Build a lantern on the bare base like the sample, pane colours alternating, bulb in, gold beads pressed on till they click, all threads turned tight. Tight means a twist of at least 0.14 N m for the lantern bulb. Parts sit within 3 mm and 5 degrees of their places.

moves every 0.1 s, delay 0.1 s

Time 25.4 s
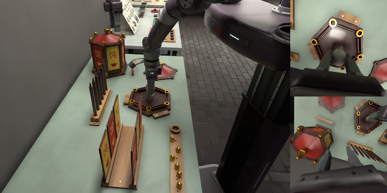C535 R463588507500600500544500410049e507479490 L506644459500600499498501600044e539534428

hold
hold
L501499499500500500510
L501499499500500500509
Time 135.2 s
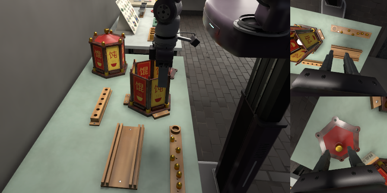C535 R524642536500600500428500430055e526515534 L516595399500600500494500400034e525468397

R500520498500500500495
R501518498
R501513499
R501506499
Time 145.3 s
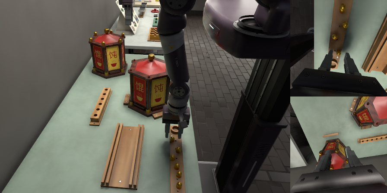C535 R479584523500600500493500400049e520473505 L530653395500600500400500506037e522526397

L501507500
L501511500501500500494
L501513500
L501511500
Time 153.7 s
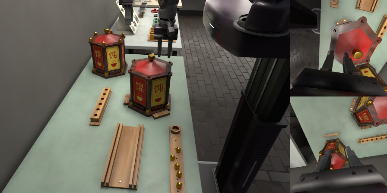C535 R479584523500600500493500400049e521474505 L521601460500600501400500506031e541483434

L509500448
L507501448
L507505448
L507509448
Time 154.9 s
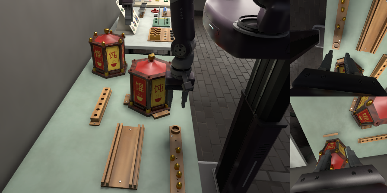C535 R479584523500600500493500400049e520474505 L531624401501600501400501506038e528495404

L505538464
L505537464
L505538468
L504538475
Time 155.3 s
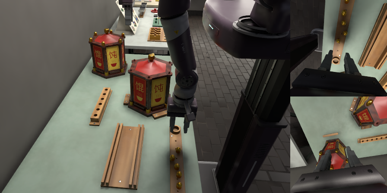C535 R479584523500600500493500400049e520473505 L533640387501600501400501506038e520512388

L503532485
L502523494
L501511498
hold
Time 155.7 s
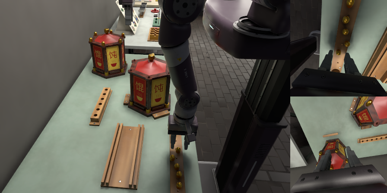C535 R479584523500600500493500400049e520473505 L534653381500600501400500506038e521526380

L501500500
hold
L501501500500500500497
L501505501
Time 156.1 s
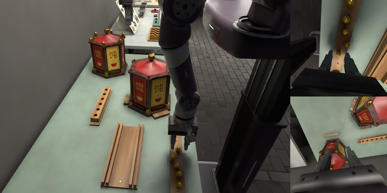C535 R479584523500600500493500400049e520473505 L534653382500600500400500506038e521527380

L501510501
L501512501500500501495
L502512501
L502507500
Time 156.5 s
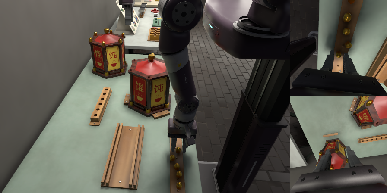C535 R479584523500600500493500400049e520473505 L535658382500600500400500506030e521531381

hold
hold
L500500500500500500470
hold
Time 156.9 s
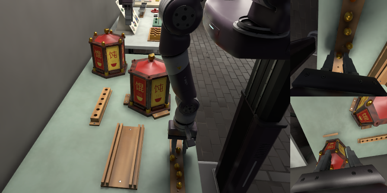C535 R479584523500600500493500400049e520473505 L534659382499600500400499506018e521533381

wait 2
L501498499
L501491499
L500481501
L498468507500498500500
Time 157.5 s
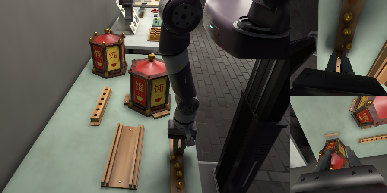C535 R479584523500600500493500400049e520473505 L534657382500600500400500506017e521531381

L494458514500496500500
L489455521500494500500
L487457528501493499500
L486459531501492499500
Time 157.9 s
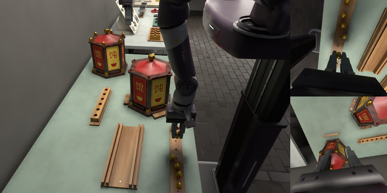C535 R479584523500600500493500400049e520473505 L531641387499600499400499501017e520515388

L484459531501492499500
L484459531501492499500
L484459531501492500500
Re501500500 L484461532501492500500e503463523
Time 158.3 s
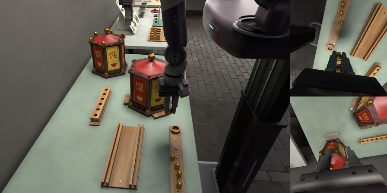C535 R479584523500600500493500400049e520473505 L524623400500600500401500489017e523496401

Re501501500 L483464534501492499500e497467524
L480470538500492499500
L478475540500493500500
L478481543500494500500
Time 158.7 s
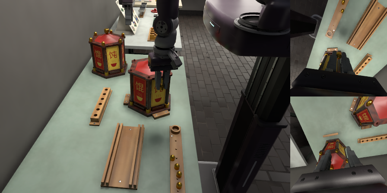C535 R479584523500600500493500400049e520474505 L515608415500600500403500477017e525481411

L477486546501494500500
L476492547501494500500
L476497546501495500500
L477499546501495500500
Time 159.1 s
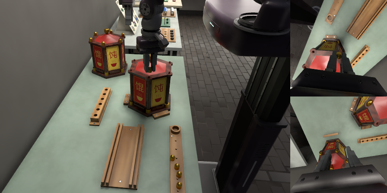C535 R479584523500600500493500400049e521474505 L504602434500600499405500468017e526480420

L478499547501495500500
L480499548501496500500
L482499549502496501500
L485499548502496501500
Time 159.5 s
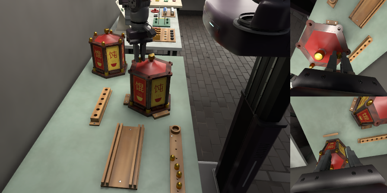C535 R479584523500600500493500400049e521474505 L493602455501600499408500461017e524487430

L488501545501496500500
L492506532501497500500
L496511517
L498508506
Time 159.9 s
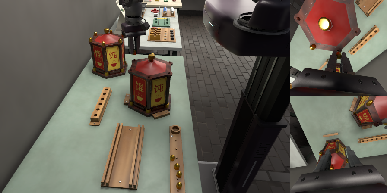C535 R479585524500600500493500400049e521473505 L487603473500600499410500456017e523498438

hold
hold
hold
Re502505500 L503503495
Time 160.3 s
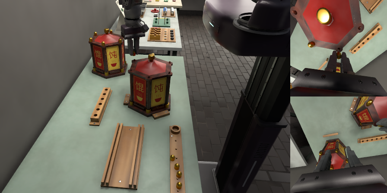C535 R479584523500600500493500400049e521473505 L486605475500600500410500456017e522500439

L504507492
L504508493
L502505497
L501506498
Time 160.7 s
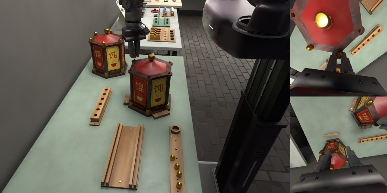C535 R479584523500600500493500400049e521474504 L487608473500600500410500456017e522501438

L501507499
L501508499
L501508499
L501507499
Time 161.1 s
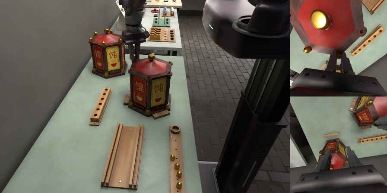C535 R479584523500600500493500400049e521474504 L487611473500600500410500456017e522504439

L502509497
L502510497
L502509497
L502505497
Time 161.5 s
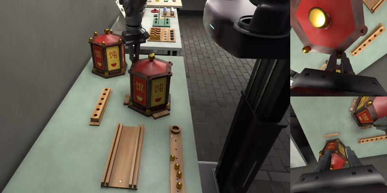C535 R479584523500600500493500400049e521474504 L486612473499600501410500456017e522505439

L503501497
L503498497
L503496497
L502495498
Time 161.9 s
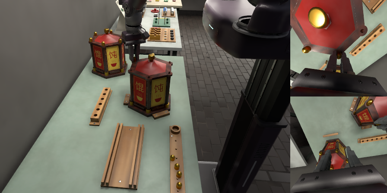C535 R478585524500600500493500400049e521475504 L487612473500600501410500456017e522504439

hold
hold
hold
L501500499
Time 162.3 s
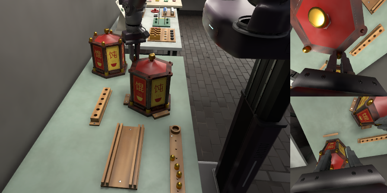C535 R479584523500600500493500400049e521474504 L487611473500600500410500456017e522504439

L502501499500500500510
L502501498500500500508
L501498498
L501491499
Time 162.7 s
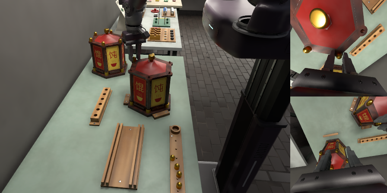C535 R479584523500600500493500400049e521474504 L487612473500600500410500456025e522504439

L501483498500500500504
L504477491
L506476481500501500500
L511485468500503500500
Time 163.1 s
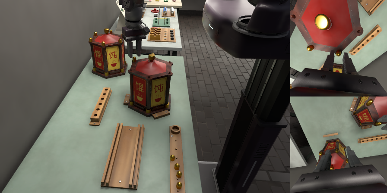C535 R479585524500600500493500400049e521474504 L487605472500600500410500456029e523498437

L515495457500504500504
L516499451499504500500
L517499450499504500500
L519500450499504500500
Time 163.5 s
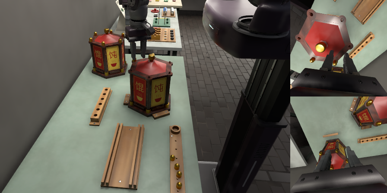C535 R479584523500600500493500400049e521474504 L493602455499600501408500461033e525487429

L519500450499504500500
L519501451499504499500
L519503451499505499503
L519508451500505500500
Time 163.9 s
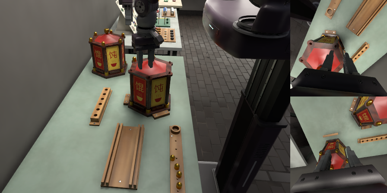C535 R479584523500600500493500400049e521474504 L502602435500600500406500466033e526480419

L519512451500506500500
L518518453499507500500
Re500499500 L517522455499507501500e494517477
L517528458499507500500e487523479
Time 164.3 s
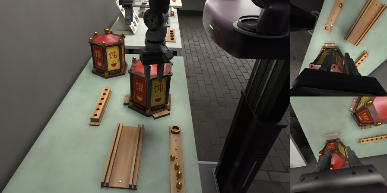C535 R479584523500600500493500400049e521474505 L510607415500600501403500475036e524481409

L516531461500507500500e478528479
Re499499500 L515533462500508500500e479532475
L514534462499508501500
L514535463499508501500
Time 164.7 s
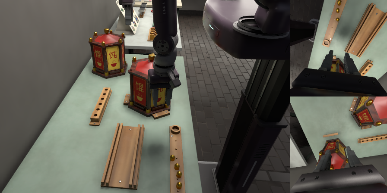C535 R479584523500600500493500400049e521474505 L517620398500600501401501486036e517492398

L515534463499508501500
L516535463499508500500
L515535464499508500503
L512536468499507501500
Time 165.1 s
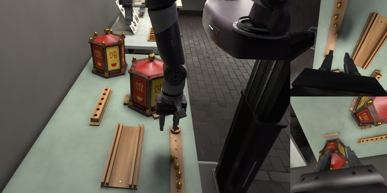C535 R479584523500600500493500400049e521474505 L524635383500600501400501498036e513508382

L510537474499505501500
L507531485
L504522494499501500500
L501511498
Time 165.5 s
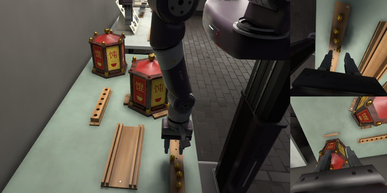C535 R479584523500600500493500400049e521474505 L528650373500600501400500505039e515524369

L501503500
hold
hold
L501506501500500500496
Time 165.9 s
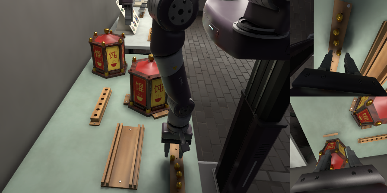C535 R479584523500600500493500400049e521474505 L528653373500600500400500506039e516527369

L501511502500500500491
L500513502
L500512501
L501507500
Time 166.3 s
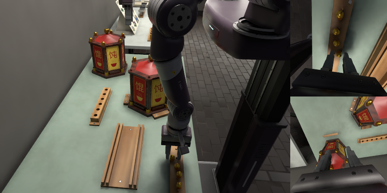C535 R479584523500600500493500400049e521474505 L528657373500600500400500506030e516531370

hold
L501501500
hold
hold
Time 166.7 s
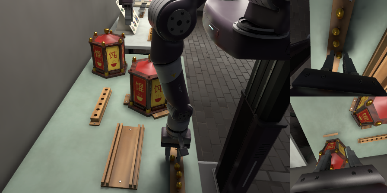C535 R479584523500600500493500400049e521474505 L528659373500600500400500506030e516533370

hold
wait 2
L501499499500500500470
hold
hold
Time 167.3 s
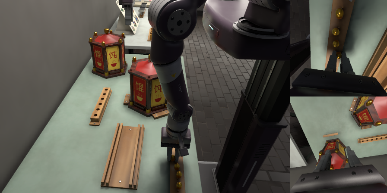C535 R479584523500600500493500400049e521474505 L528659373500600500400500506017e516533370

hold
L501498500
L501490500
L501480501
L501467509500502500500
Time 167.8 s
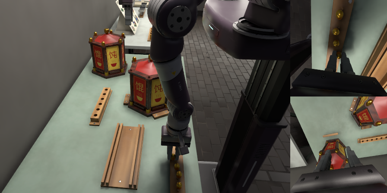C535 R479584523500600500493500400049e521474505 L528656373500600500400500506017e516531370

L502458519500504500500
L502457529500506500500
L503461536501508500500
L503462540501509500500
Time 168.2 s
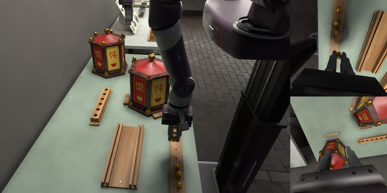C535 R479584523500600500493500400049e521474505 L528639382500600499401500512017e514515379

L503463541501509499500
L503463540501508499500
L503463540501508500500
L503464541501509500500
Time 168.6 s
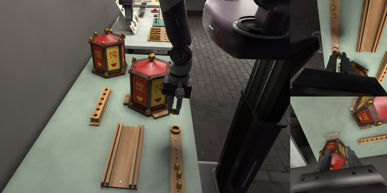C535 R479584523500600500493500400049e521474505 L528622400500600499403500525017e518498401

L503465542501509499500
L503468544501508499500
Re500501500 L503473546501508499500e523474527
L503478549501508499500
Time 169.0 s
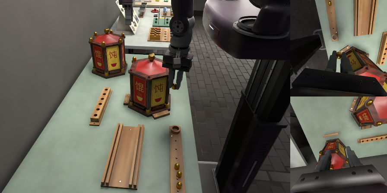C535 R479584523500600500493500400049e521474505 L529608418499600499407500537017e529482417

L503483551501507499500
L503489553501506500500
L503493554500506500500
L504497555501506500500
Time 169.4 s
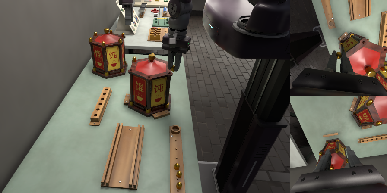C535 R479585523500600500493500400049e521474505 L529602440500600499411500546017e538476428

L504499555501505500500
L503499554501505500500
L503501550501505499500
L503506535
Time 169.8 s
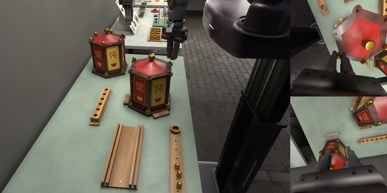C535 R479584523500600500493500400049e521474504 L529602464500600499415500553017e543480439

L503510520501502500500
L502507508
L501502501
L501499499
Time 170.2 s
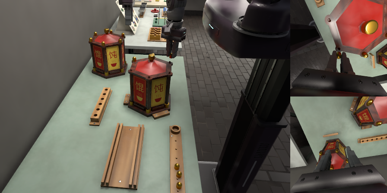C535 R479584523500600500493500400049e521474504 L529606471500600500417500555017e544485444

hold
L501500499
L498503496
L496505493
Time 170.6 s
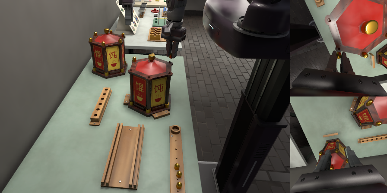C535 R479584523500600500493500400049e521474504 L529606471500600500417500555017e544486444

L497505494
L499506497
L501506499
L501506499
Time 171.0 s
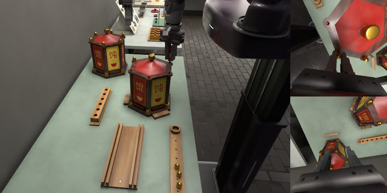C535 R479584523500600500493500400049e521474504 L528609470500600500417501555017e542488444

L501507499
L501508499
L501508499
L501509498
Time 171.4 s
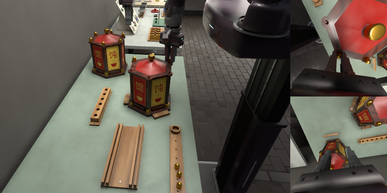C535 R479584523500600500493500400049e521474504 L528611470500600500417500555017e542490445

L502509497
hold
L501504497
L501500496
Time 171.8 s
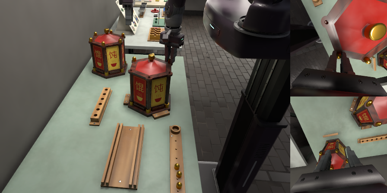C535 R479584523500600500493500400049e521474505 L528612470500600500417500555017e542491445

L501497497
L502495498
L502495498
hold
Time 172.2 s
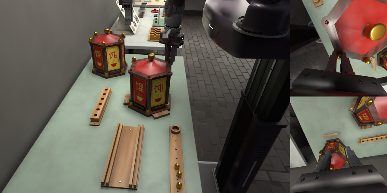C535 R478585524500600500493500400049e521474504 L528611470500600500417500555017e542490445

L501498499
hold
hold
hold
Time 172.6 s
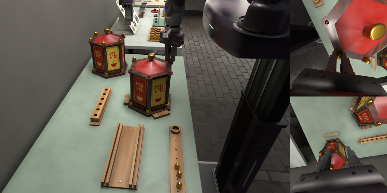C535 R479584523500600500493500400049e521474504 L528610470500600500417500555017e542489445

L501501498
L501503498500500500510
L501502499500500500508
L501500499
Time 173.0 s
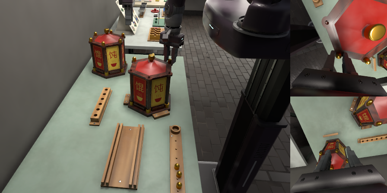C535 R479584523500600500493500400049e521474504 L528611470500600500417500555025e542490445

hold
L501498499
L501490499
L501481497500500500504
L501477489500499500500
